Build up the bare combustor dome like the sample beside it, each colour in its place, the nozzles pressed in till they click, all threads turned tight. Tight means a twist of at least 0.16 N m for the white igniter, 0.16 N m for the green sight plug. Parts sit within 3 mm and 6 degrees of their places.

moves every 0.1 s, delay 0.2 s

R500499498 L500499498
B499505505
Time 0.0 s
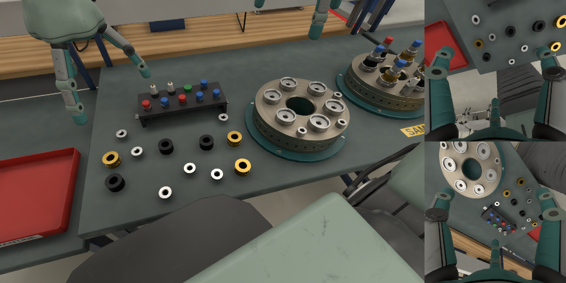C552 R545538349500600500412500453143t500418647i571541647m429541647e597488302 L455559324500600500588500547142t500582647i571459647m429459647e407514274 E472552

B495516518
B489531535
R492495493 B484544549
R491494491 B481551556
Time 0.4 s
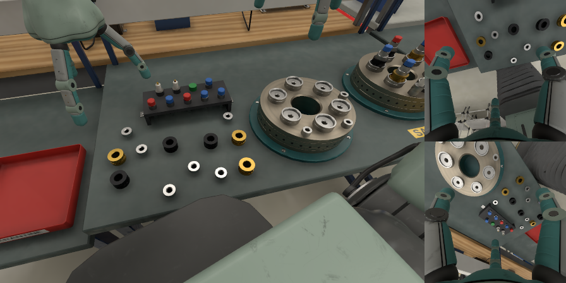C553 R544539349499600499412499453143t500418647i571541647m429541647e594488300 L454559323499600499588501547142t500582647i571459647m429459647e403514271 E472552

L495498494 B481550555
B484544548
B489532536
B494516519
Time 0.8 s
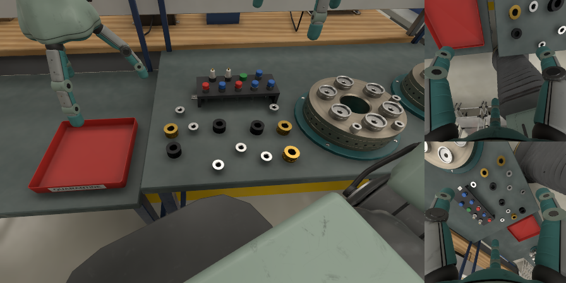C552 R545537349501600501412501453143t500418647i571541647m429541647e600488304 L455559324501600500588499547142t500582647i571459647m429459647e410514276 E472552

hold
hold
hold
hold
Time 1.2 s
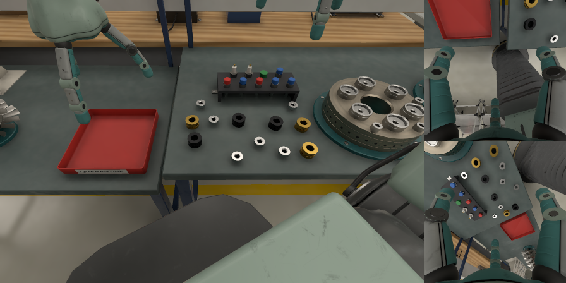C552 R545538350500600500412499453143t500418647i571541647m429541647e597488303 L455559325500600500588500547142t500582647i571459647m429459647e408514275 E472552

hold
hold
hold
hold
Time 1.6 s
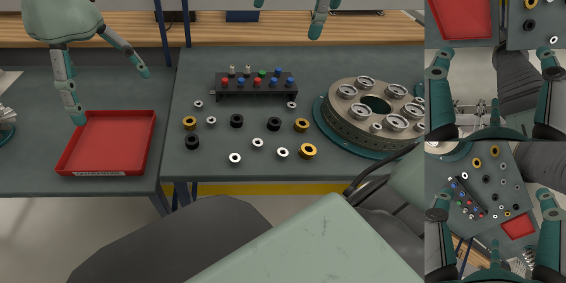C552 R544537349500600500412500453143t500418647i571541647m429541647e597488303 L454559324500600500588500547142t500582647i571459647m429459647e407514274 E472552

hold
hold
hold
hold
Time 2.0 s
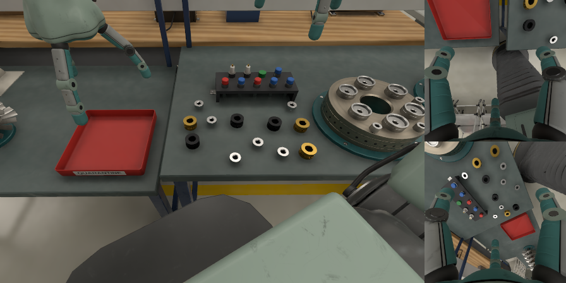C552 R545538349500600500412500453143t500418647i571541647m429541647e597488302 L455559324500600500588500547142t500582647i571459647m429459647e407514274 E472552

R499497498 L499498498
R500493499e498495503 L500494499e502496502
R501486499e498488503 L501486499e502488502
R500477499e498479502 L500477499e502479501
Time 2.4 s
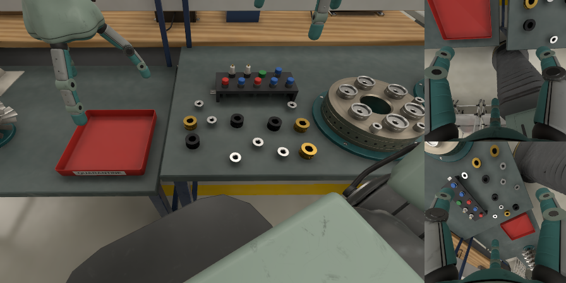C552 R545537350500600500412500453143t500418647i571541647m429541647e597488303 L455559324500600500588500547142t500582647i571459647m429459647e407514274 E472552

R500469498e496472501 L500469498e502472500
R499465497e495469500 L499466497e502469500
R499467497e496470501 L499468497e502471501
R499471498e498473503 L499471498e501473501
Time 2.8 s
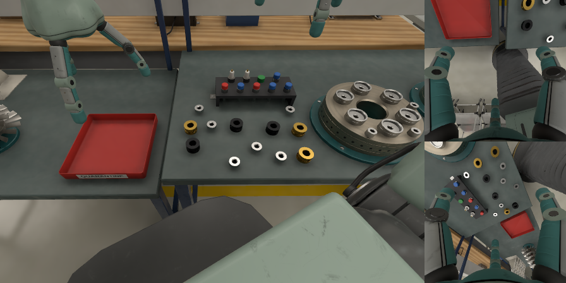C552 R545536349500600500412500453143t500418647i571541647m429541647e596487302 L455557324500600500588500547142t500582647i571459647m429459647e407513274 E472552

R500473499e498474503 L500472499e501474502
R500473499e498474503 L500473499e501474502
R500473499e498473503 L500473499e501474502
R499473498e499473503 L500473498e500475502
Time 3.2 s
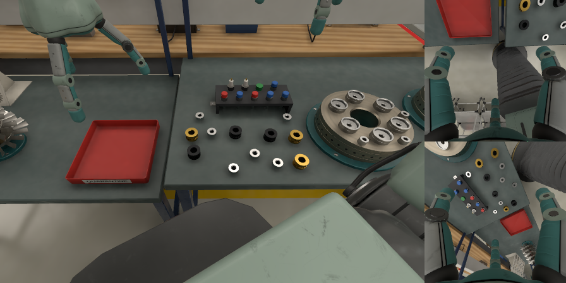C552 R545536350500600500412500453143t500418647i571541647m429541647e596487302 L455557324500600500588500547142t500582647i571459647m429459647e408513274 E472552

R499477497e500475505 L499477498e499477503
R499484497e500483505 L499485498
R500492498
L500498498
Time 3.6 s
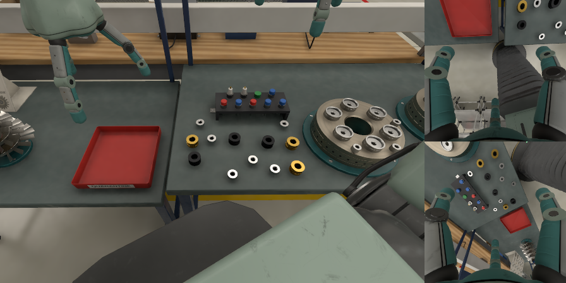C552 R545537349500600500412500453143t500418647i571541647m429541647e597488302 L455558324500600500588500547142t500582647i571459647m429459647e407514274 E472552

hold
hold
hold
hold
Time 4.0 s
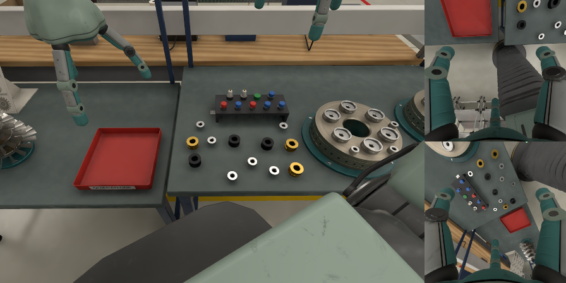C552 R545538349500600500412500453143t500418647i571541647m429541647e597488302 L455559324500600500588500547142t500582647i571459647m429459647e407514274 E472552

E496499
E476497
E446493
E420490
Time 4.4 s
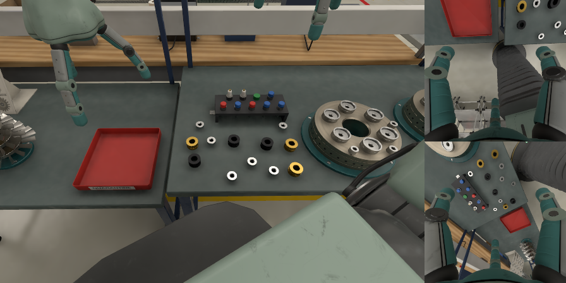C552 R542538350500600500413500451143t500418647i571541647m429541647e595488304 L453559323500600500587500549142t500582647i571459647m429459647e406514272 E471552

E411489
E424490
hold
hold
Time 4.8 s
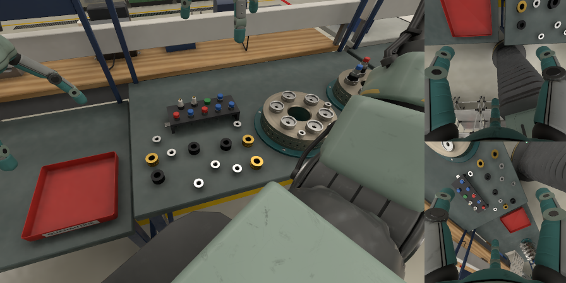C550 R500539355500600500434500425143t500418647i571541647m429541647e566489330 L425560300500600500566500575142t500582647i571459647m429459647e398515236 E451549

hold
hold
hold
hold
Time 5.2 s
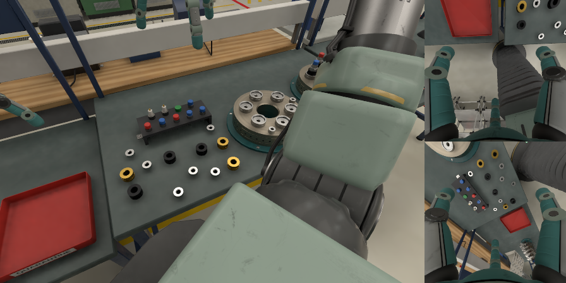C549 R490539354500600500440500420143t500418647i571541647m429541647e558489334 L420560293500600500560500580142t500582647i571459647m429459647e397515228 E447549

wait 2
R502498499
R505498501500500501500
R510498505
R515498508500501502500
R520498512501501503500
R525499515501501504500e521508499
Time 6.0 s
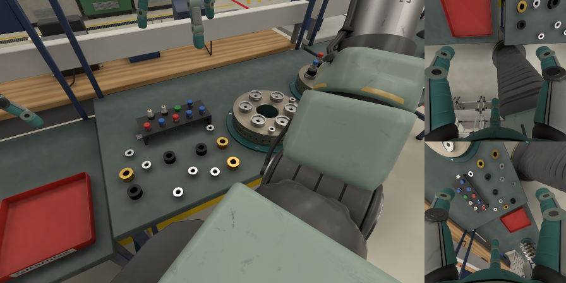C549 R492539356499600500440499420143t500418647i571541647m429541647e560490334 L420560293500600500560500580142t500582647i571459647m429459647e398515228 E447549

R530500517501501504500
R535503519500501505500
R538506520500501505500
R541510520499500506500
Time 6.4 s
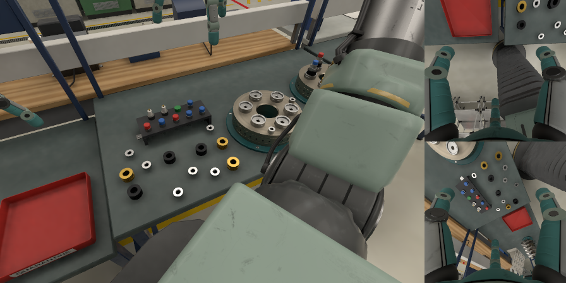C549 R500539361495600500439497421143t500418647i571541647m429541647e569494334 L420560293500600500560500580142t500582647i571459647m429459647e397515228 E447549

R542514521499499506500
R543519520498498506500e533530501
R542524519498497507500
R539530518497495507500
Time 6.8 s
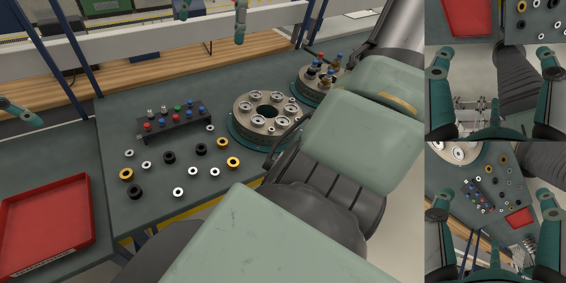C549 R513543369487599499440491421143t500418647i571541647m429541647e581504334 L420560293500600500560500580142t500582647i571459647m429459647e397515228 E447549

R534535516497493507500
R528541514496491507500e522547511
R521545512496489507500e517551514
R512548510496487507500e511554517
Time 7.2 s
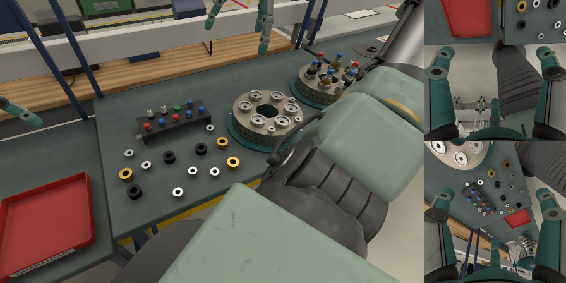C549 R525553375479598494445484418143t500418647i571541647m429541647e591517335 L419560293500600500560500580142t500582647i571459647m429459647e397515228 E447549

R504549508497484507500e504552518
R494549506497482506500e497552520
R486548504498480506500e490551523
R477546502499478505500e483548525
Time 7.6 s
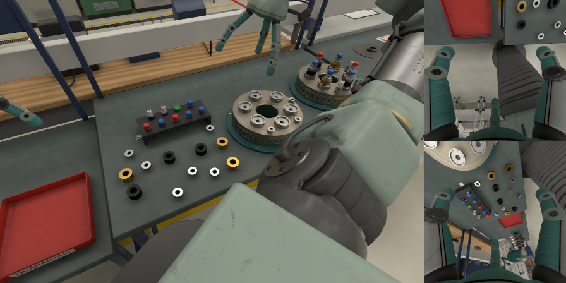C549 R529569379472595486460475412143t500418647i571541647m429541647e594534340 L419560293500600500560500580142t500582647i571459647m429459647e397515228 E447549

R469542500501476505500e476542527
R463537498502474504500e470536527
R458531497503473503500e465533527
R456525496504472502500e461526527 Le502500503
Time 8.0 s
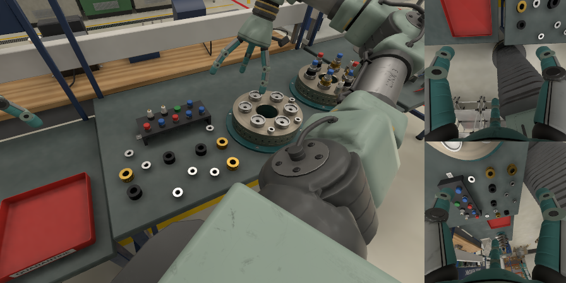C549 R521585380471593478485472405143t500418647i571541647m429541647e588549348 L419560293500600500560500580142t500582647i571459647m429459647e397515227 E447549

R454519496506472502500e458520526
R453513496508471501500e456511524 Le501501502
R452507496509471500500e453505524
R456502496510473499500e456498520
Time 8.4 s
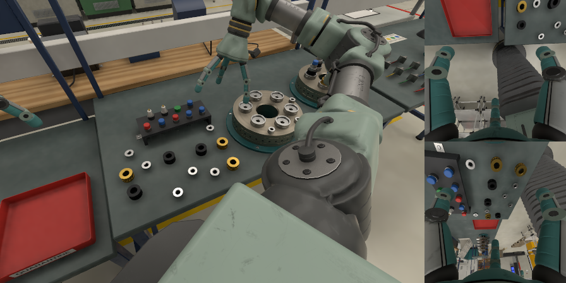C549 R508593379476593473516477404143t500418647i571541647m429541647e576556356 L419560293500600500560500580142t500582647i571459647m429459647e397515227 E447549

R459497496510475498500e457492517 Le501500503
R463493497511476498500e459488513
R467490498511477497500e462485511
R471488499512479497500e464482509
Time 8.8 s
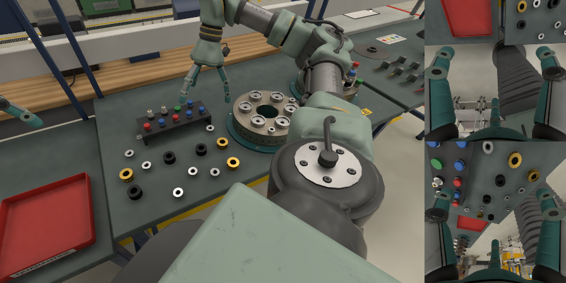C549 R493595378485596477545486412143t500418647i571541647m429541647e562554361 L420560293500600500560500580142t500582647i571459647m429459647e397515227 E447549

R474486500511481496500e467482507
R478486500511483496500e471482505
R481485500510486496500e475481503
R485486500509488497500 L500499498
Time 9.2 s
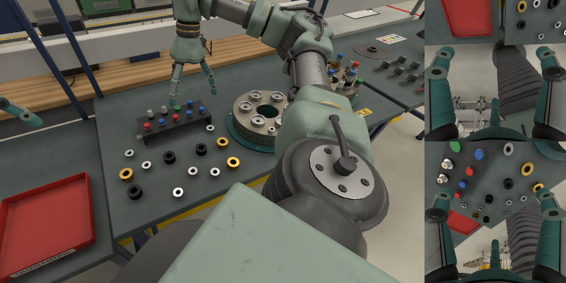C549 R484592379493599487564494423143t500418647i571541647m429541647e552548364 L420560293500600500560500580142t500582647i571459647m429459647e397515227 E447549

R488487500508490497500
R491488500506492497500
R493490500505494498500
R495493500503496499500
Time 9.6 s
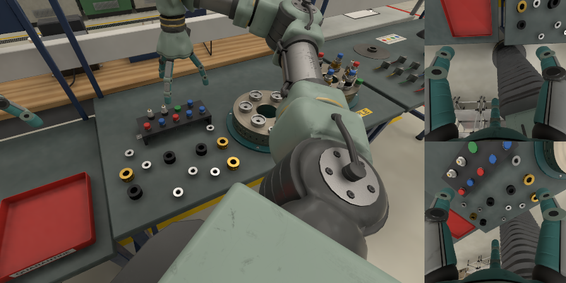C549 R479587380498600496574499433143t500418647i571541647m429541647e547543364 L420560293500600500560500580142t500582647i571459647m429459647e398515227 E447549

R498495499502498499500
hold
hold
hold
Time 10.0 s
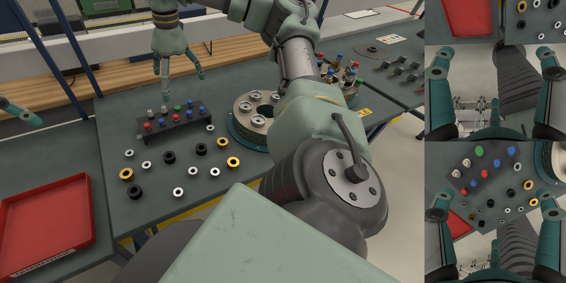C549 R478586380500600500577500436143t500418647i571541647m429541647e545542364 L420560293500600500560500580142t500582647i571459647m429459647e398515227 E447549

hold
hold
R500498498
R500497497
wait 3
R500494502500502500500t500502500i498499500m502499500
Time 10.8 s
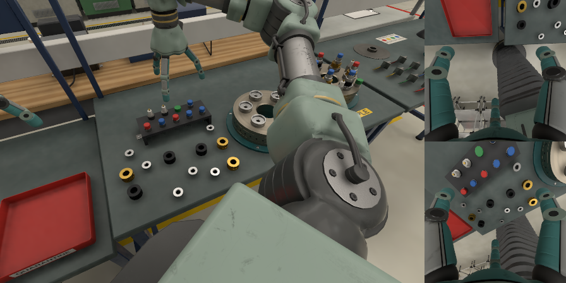C549 R478585380500600500577500436143t500418647i571541647m429541647e545541364 L420560293500600500560500580142t500582647i571459647m429459647e397515227 E447549

R498493507500505500500t500511500i491495500m509495500
R495501519500510500500t500512500i490494500m510494500
R492515529501513500500t500510500i491495500m509495500
R490532538501516500500t500507499i491495499m509495499
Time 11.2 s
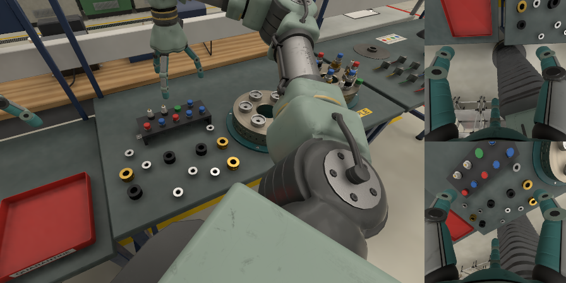C549 R477584382500600500574500433130t500427647i563536647m437536647e543541364 L420560293500600500560500580142t500582647i571459647m429459647e397515227 E447549

R489543541501517500500t500506500i491495500m509495500
R489551541500517500500t500505500i491495500m509495500
R490555538501517500500t500506500i490494500m510494500
R491558534501517501500t500507500i490494500m510494500
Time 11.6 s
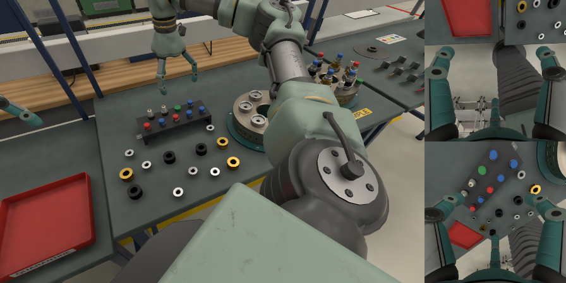C549 R473597396501600499560499420108t500436647i553530647m447530647e536546365 L420560293500600500560500580142t500582647i571459647m429459647e398515227 E447549

R493560530501516501500t500508500i490494500m510494500
R495558524501514501500t500508500i490494500m510494500
R496552518501511500500t500508500i490494500m510494500
R497541510501507500500t500508500i490494500m510494500
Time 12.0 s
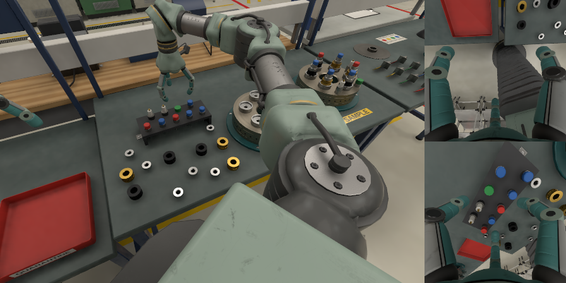C549 R470617407500600499545499411084t500445647i541524647m459524647e528557365 L420560293500600500560500580142t500582647i571459647m429459647e398515227 E447549

R499529504t500508500i489494500m511494500
R500517500t500512500i495497500m505497500
Rt500512500i495497500m505497500
Rt500512500
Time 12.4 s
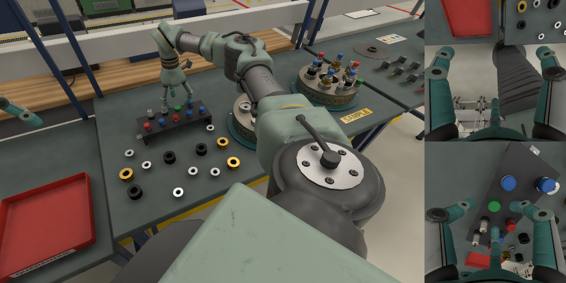C549 R470629410500600500539500408060t500456647i530517647m470517647e525563365 L420560293500600500560500580142t500582647i571459647m429459647e398515227 E447549

Rt500504499i493496498m507496498
Rt500516495i477487490m523487490
Rt500505499i495497498m505497498
R500501499t500510498i492495497m508495497
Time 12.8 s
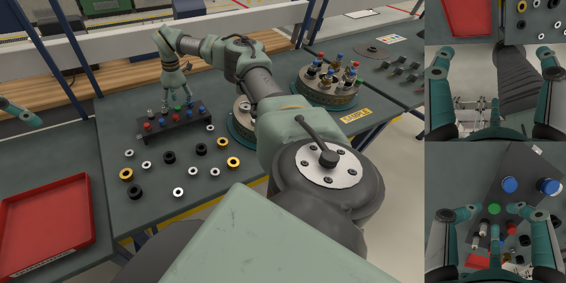C549 R470629410500600500539500408038t500468645i521512644m479512644e524563365 L420560293500600500560500580142t500582647i571459647m429459647e398515227 E447549

R500508499t500499503i504502505m496502505
R500513499t500500502i502501504m498501504
R500515499t500501502i502501503m498501503
R500512499t500504500i497499501m503499501
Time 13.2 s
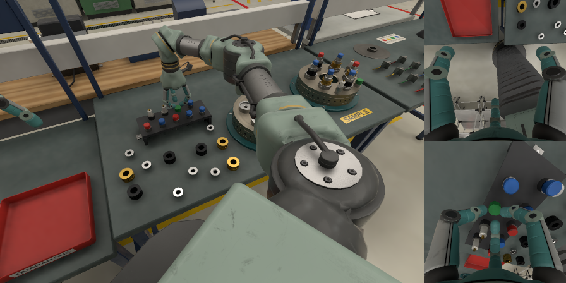C549 R470632410500600500539500408029t500474646i517510646m483510646e524565365 L420560293500600500560500580142t500582647i571459647m429459647e398515227 E447549

R500508498t500505500i496498500m504498500
Rt500505500i500501500m502499500
Rt500504500i501501500m499501500
Rt500504498i493496497m507496497
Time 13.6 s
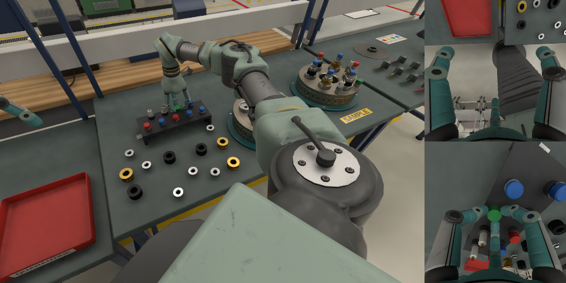C549 R469635410500600500539500408025t500478647i517510647m484509647e523566364 L420560293500600500560500580142t500582647i571459647m429459647e398515227 E447549

Rt500511494i482489490m517490490
Rt500518490i473484483m526485483
Rt500519490i473484482m526486483
R500498498
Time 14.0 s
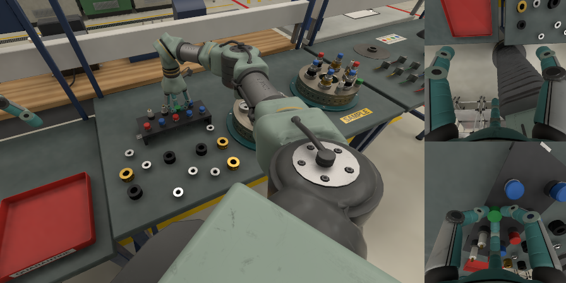C549 R469636410500600500539500408021t500480646i515509646m485508646e523567364 L420560293500600500560500580142t500582647i571459647m429459647e398515227 E447549

hold
R500497498
R501490498 L500499495
R502481498501499500500 L500499492
R508467497501495500500 L501499486
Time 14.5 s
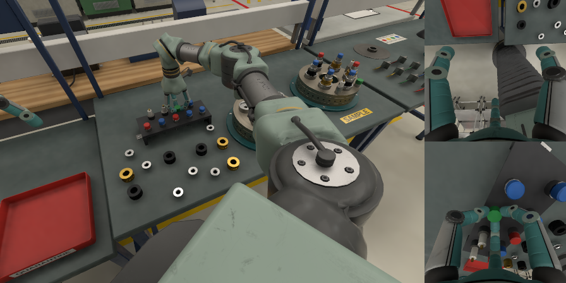C549 R469635410500600500539500408020t500480645i515509646m486508646e523566364 L420560293500600500560500580142t500582647i571459647m429459647e398515227 E447549

R515456495500489500500 L501499480
R529451492500480500500 L501499474
R541452489500473500500 L501499469
R552458487500469500500 L501499465
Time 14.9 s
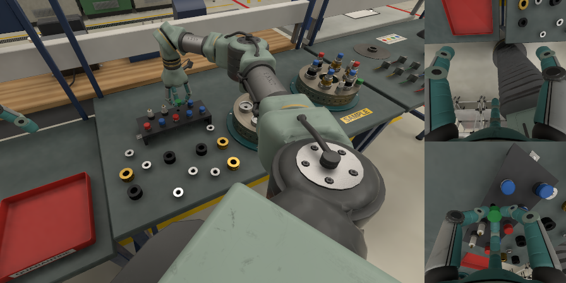C549 R473624409500600501549500413020t500480645i515509646m486508646e530560365 L420560288500600500560500580142t500582647i571459647m429459647e395515223 E447549

R558464486500467500500 L501498462
R562470485499466500500 L500498460
R564475485499466500500 L500499459
R565479484499466500500 L500499459
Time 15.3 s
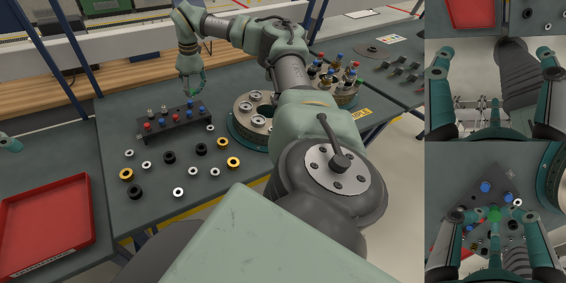C549 R491611406500600501577501436020t500480645i515509646m486508646e549553364 L420560277500600500560500580142t500582647i571459647m429459647e391516214 E447549

R566482484500466500500 L500499459
R567485484500466500500 L500499461
R567488484500466500500 L500499464
R568490484499466499500 L500499468
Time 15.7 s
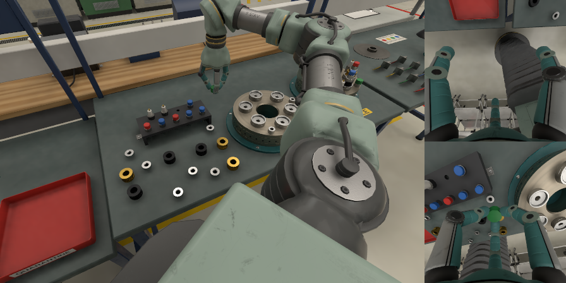C549 R512606402499600501595501469020t500480645i515509646m486508646e570552359 L420560264500600500560500580142t500582647i571459647m429459647e388517203 E447549

R567492484499466499500 L500499473
R568495484500466499500 L500499480
R568497484500466500500 L500499485
R568500484500466500500e541510466
